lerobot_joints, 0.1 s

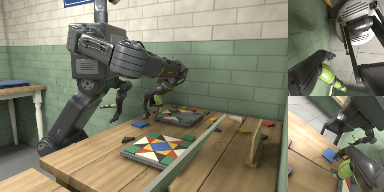R joints 76 38 -93 109 112 -82 -93, 298 -108 873, 1 0 -100, -94 35 0, 33, tips 15 23 124, 24 71 125, 6 71 125, -10 40 67, -21 39 60. L joints -60 3 -2 141 0 -108 26, -63 193 755, -86 -22 -46, -38 -32 87, 96, tips 15 12 123, 21 -106 124, 4 -106 125, -13 -107 122, -28 -104 102. Torso joints 421. Base. Camera 478 -936 1135, -25 95 -21, 97 26 0
{"right_j1.pos": 75.7, "right_j2.pos": 38.0, "right_j3.pos": -93.4, "right_j4.pos": 109.0, "right_j5.pos": 112.4, "right_j6.pos": -82.2, "right_j7.pos": -92.8, "right_grip.pos": 34, "right_thumb_x.pos": 15.3, "right_thumb_y.pos": 23.4, "right_thumb_z.pos": 124.1, "right_index_x.pos": 23.8, "right_index_y.pos": 71.1, "right_index_z.pos": 125.2, "right_middle_x.pos": 6.4, "right_middle_y.pos": 70.9, "right_middle_z.pos": 125.2, "right_ring_x.pos": -9.7, "right_ring_y.pos": 40.2, "right_ring_z.pos": 66.5, "right_little_x.pos": -21.4, "right_little_y.pos": 39.1, "right_little_z.pos": 60.0, "left_j1.pos": -60.3, "left_j2.pos": 2.8, "left_j3.pos": -2.2, "left_j4.pos": 141.1, "left_j5.pos": 0.1, "left_j6.pos": -107.9, "left_j7.pos": 26.0, "left_grip.pos": 100, "left_thumb_x.pos": 15.0, "left_thumb_y.pos": 12.0, "left_thumb_z.pos": 123.1, "left_index_x.pos": 21.1, "left_index_y.pos": -105.7, "left_index_z.pos": 124.2, "left_middle_x.pos": 4.0, "left_middle_y.pos": -106.2, "left_middle_z.pos": 125.3, "left_ring_x.pos": -12.5, "left_ring_y.pos": -106.9, "left_ring_z.pos": 121.5, "left_little_x.pos": -28.1, "left_little_y.pos": -104.4, "left_little_z.pos": 102.2, "t1.pos": 421.4, "forward.pos": 0.0, "left.pos": 0.0, "turn_left.pos": 0.0}

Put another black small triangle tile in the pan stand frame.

{"right_j1.pos": 75.4, "right_j2.pos": 50.6, "right_j3.pos": -94.5, "right_j4.pos": 115.6, "right_j5.pos": 112.4, "right_j6.pos": -80.0, "right_j7.pos": -93.3, "right_grip.pos": 34, "right_thumb_x.pos": 15.3, "right_thumb_y.pos": 22.7, "right_thumb_z.pos": 124.2, "right_index_x.pos": 23.5, "right_index_y.pos": 71.3, "right_index_z.pos": 125.2, "right_middle_x.pos": 6.4, "right_middle_y.pos": 70.7, "right_middle_z.pos": 125.2, "right_ring_x.pos": -9.8, "right_ring_y.pos": 41.0, "right_ring_z.pos": 66.1, "right_little_x.pos": -20.9, "right_little_y.pos": 38.8, "right_little_z.pos": 59.8, "left_j1.pos": -60.3, "left_j2.pos": 2.8, "left_j3.pos": -2.2, "left_j4.pos": 141.1, "left_j5.pos": 0.0, "left_j6.pos": -107.8, "left_j7.pos": 26.0, "left_grip.pos": 100, "left_thumb_x.pos": 15.0, "left_thumb_y.pos": 11.9, "left_thumb_z.pos": 123.1, "left_index_x.pos": 21.1, "left_index_y.pos": -105.6, "left_index_z.pos": 124.2, "left_middle_x.pos": 4.0, "left_middle_y.pos": -106.2, "left_middle_z.pos": 125.3, "left_ring_x.pos": -12.6, "left_ring_y.pos": -106.9, "left_ring_z.pos": 121.5, "left_little_x.pos": -28.1, "left_little_y.pos": -104.4, "left_little_z.pos": 102.2, "t1.pos": 421.9, "forward.pos": -0.1, "left.pos": 0.0, "turn_left.pos": 0.0}
